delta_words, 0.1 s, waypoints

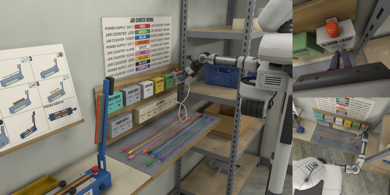R 239 417 1632, -55 72 42, 62 1 79, 11. Base. Camera 654, 0 32 95, 100 1 0

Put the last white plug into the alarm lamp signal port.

R left 7 away 5 tipaway 0 close 4 B500499500
